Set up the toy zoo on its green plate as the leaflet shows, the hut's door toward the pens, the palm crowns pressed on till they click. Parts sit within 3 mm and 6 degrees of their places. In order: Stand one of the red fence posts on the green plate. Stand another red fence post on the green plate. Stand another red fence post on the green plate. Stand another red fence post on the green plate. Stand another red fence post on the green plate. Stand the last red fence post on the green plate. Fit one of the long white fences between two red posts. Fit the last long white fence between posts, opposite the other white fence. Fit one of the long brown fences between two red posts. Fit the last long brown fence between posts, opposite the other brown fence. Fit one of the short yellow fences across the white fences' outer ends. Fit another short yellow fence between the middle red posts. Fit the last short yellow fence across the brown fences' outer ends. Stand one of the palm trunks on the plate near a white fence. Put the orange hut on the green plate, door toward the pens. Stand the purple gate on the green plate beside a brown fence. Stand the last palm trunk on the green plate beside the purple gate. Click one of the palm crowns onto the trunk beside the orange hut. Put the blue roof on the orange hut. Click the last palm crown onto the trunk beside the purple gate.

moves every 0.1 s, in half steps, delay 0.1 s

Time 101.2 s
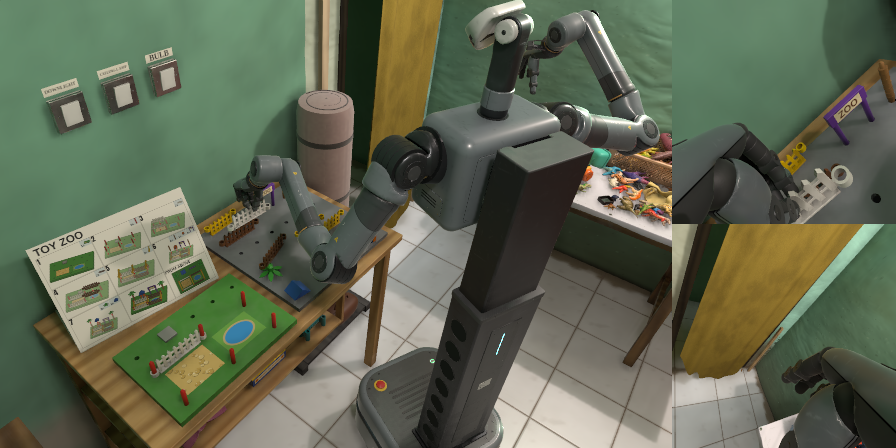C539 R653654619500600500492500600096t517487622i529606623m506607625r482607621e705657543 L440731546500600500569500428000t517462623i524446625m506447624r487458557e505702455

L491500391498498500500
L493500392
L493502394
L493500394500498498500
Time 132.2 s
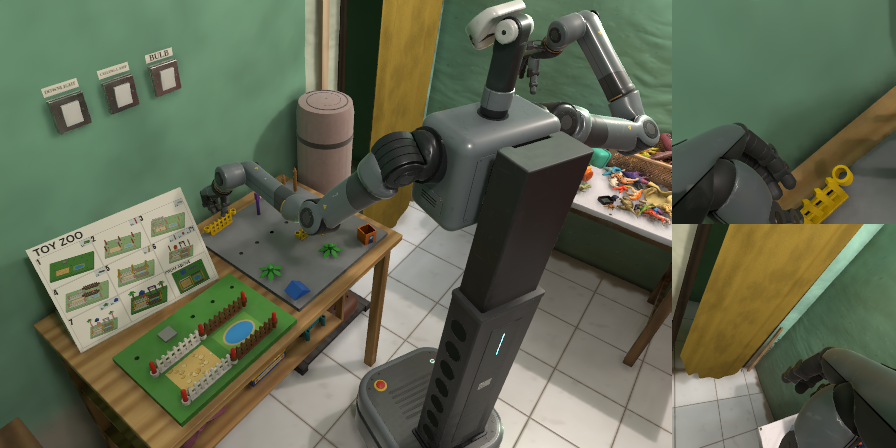C539 R653654619500600500492500600096t517487622i529606623m506607625r482607621e705657543 L409752573499600500575501434019t517471623i525436625m506436624r487460567e494696498

L500526498t500499500i500502500m500501500r500500501
L500532498t500494498i500504499m500503499r500500499
L500528500t499501500i500499500m500501500r500500501
L500518500t500498500i500501500r500500499
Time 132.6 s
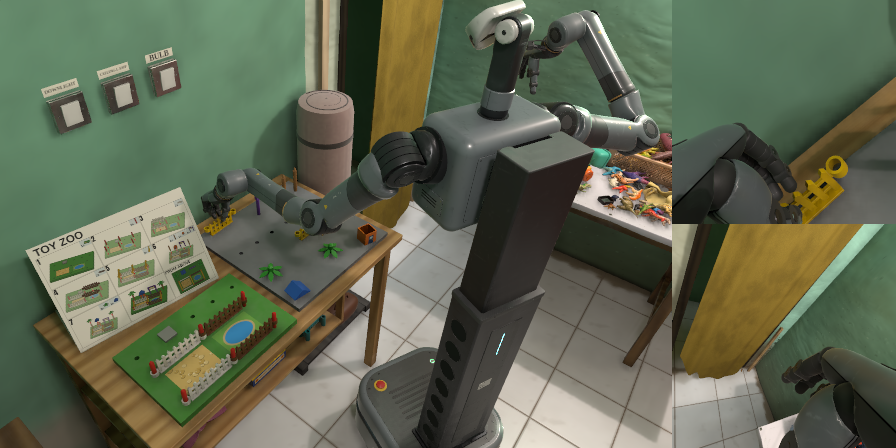C539 R653654619500600500492500600096t517487622i529606623m506607625r482607621e705657543 L410758573498600501575502434010t517466622i525440624m506438624r487460566e494696499

L500508500t501495499i500502499m500502499r500500497
Lt501491498i500505499m500503499
Lt500503501i500498501m500499501r500500501
Lt499507502r500500503
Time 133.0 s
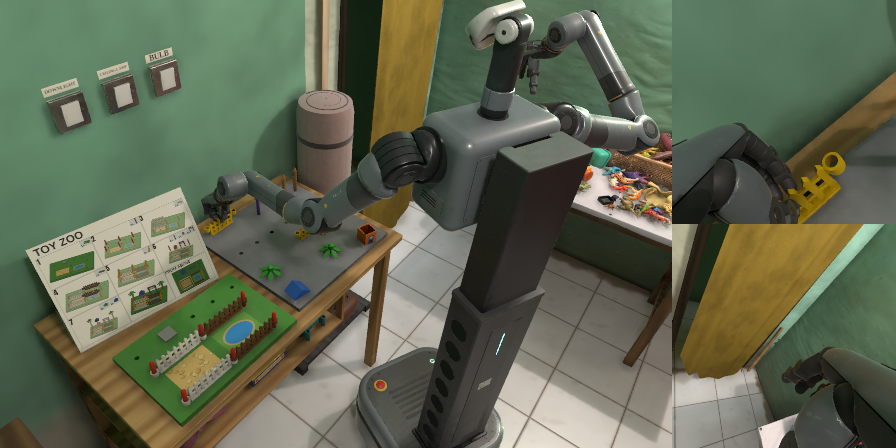C539 R653654619500600500492500600096t517487622i529606623m506607625r482607621e705657543 L409759573498600501575502434005t517462622i525441624m506440623r487460564e495696499

Lt499506502m500500501
Li500499500m500504501
Lm500505500
Li500501500m500505500
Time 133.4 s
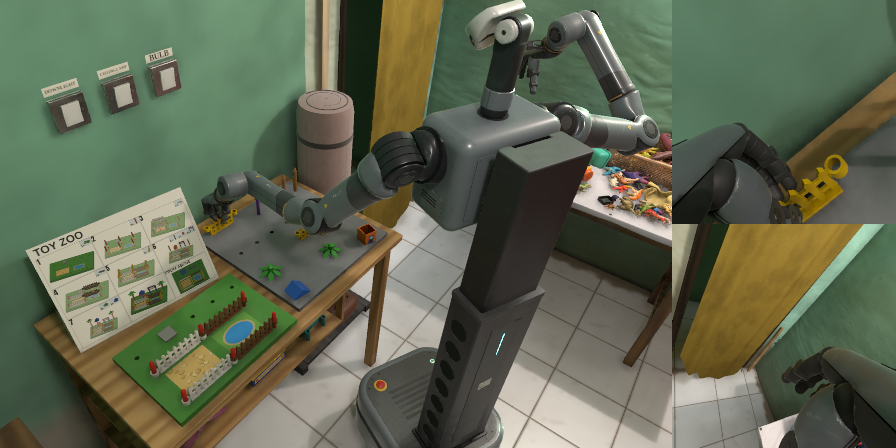C539 R653654619500600500492500600096t517487622i529606623m506607625r482607621e705657543 L410759573498600501575502434011t517468624i525438625m506442625r487460567e495696499

Lm500506500
Lm500505500
Lt501493499i500503499m500502499
Lt502483495i499509497m500505496r500500498
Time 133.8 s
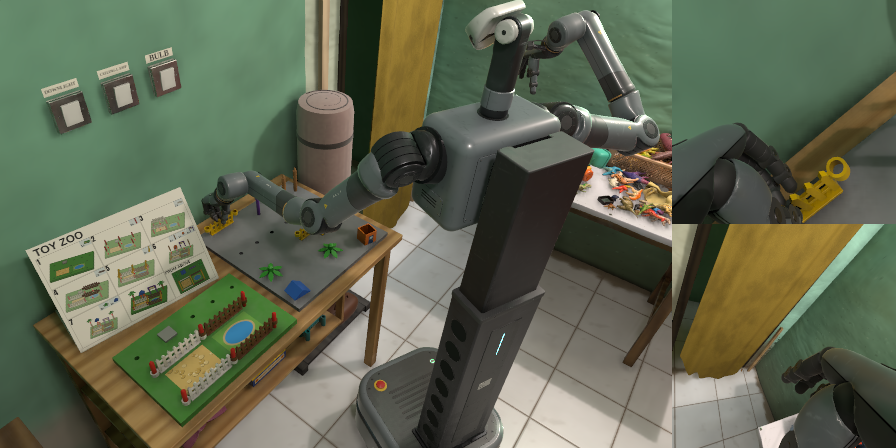C539 R653654619500600500492500600096t517487622i529606623m506607625r482607621e705657543 L410759573498600501575502434005t517465624i525441624m506447624r487460567e495696499

Lt500495500i499505500m500502500r500501500
L500500500t500499500i500499500m500501500
Lt501490496i500503498m500506497r500500499
Lt502479491i499507496m500510494r500500497
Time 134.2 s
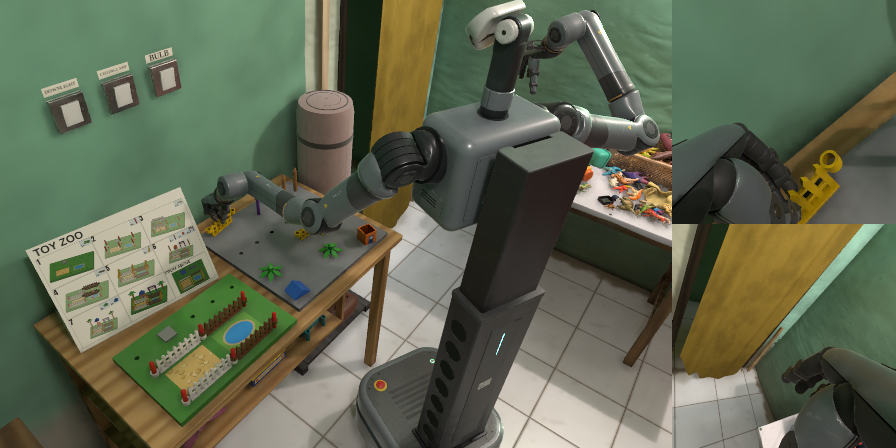C539 R653654619500600500492500600096t517487622i529606623m506607625r482607621e705657543 L410759573498600501575502434001t518462623i524443624m506447624r487460566e495696499

Lt502476489i499510496m500512493
Lt502478491r500500497
Lt502479491i499510496r500500497
Lm500512493r500500497
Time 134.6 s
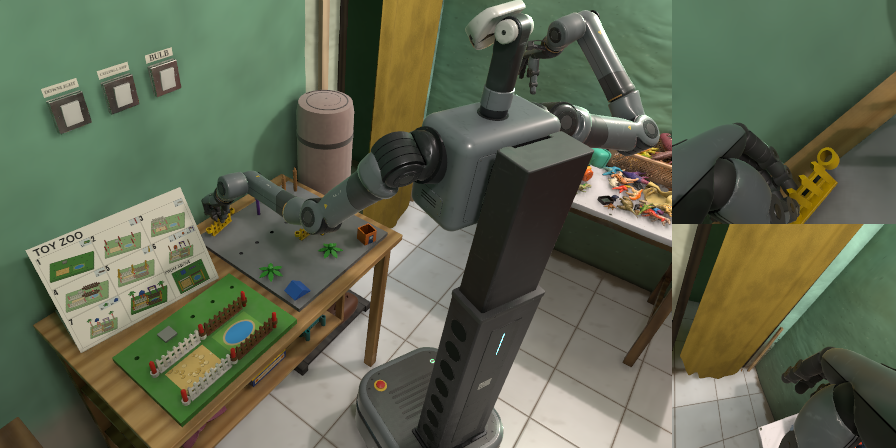C539 R653654619500600500492500600096t517487622i529606623m506607625r482607621e705657543 L410759573498600501575502434000t518461622i524443623m506447624r487460562e495696499

Lr500500497
L500498500
L500488500r500499498
L500470498
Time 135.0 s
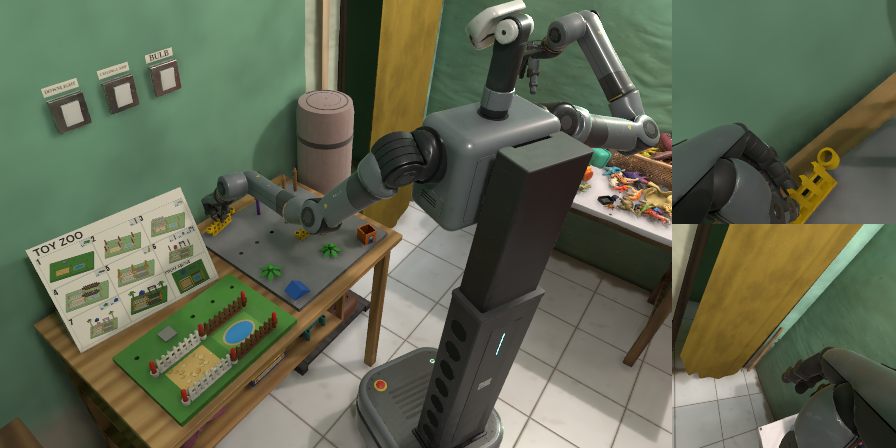C539 R653654619500600500492500600096t517487622i529606623m506607625r482607621e705657543 L410758573498600501575502434000t518461622i524443623m506448624r487460559e495696499

L500444498
L504424490500498500500r500499498
L518428463500494500500
L529444433500490498500
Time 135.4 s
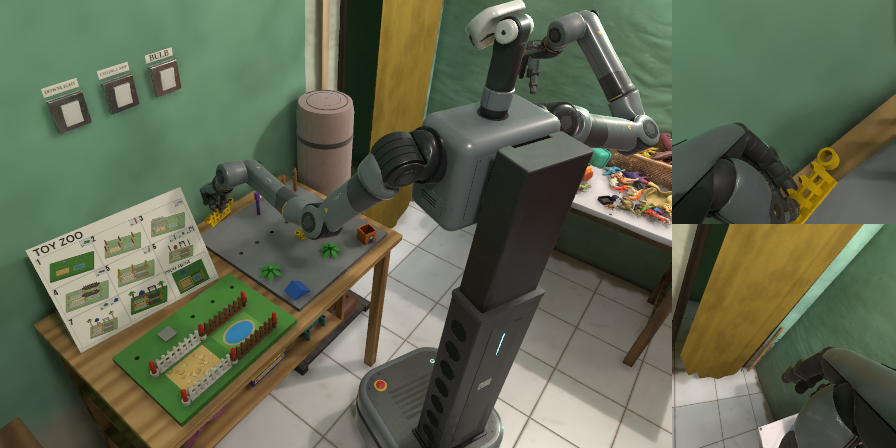C539 R653654619500600500492500600096t517487622i529606623m506607625r482607621e705657543 L411744569497600501577503436000t518461622i524443623m506448624r487459557e496699493

L538472414498486498500i499510497r500498499
L542492406498484498500
L544502402500484498500
L544502400500484498500
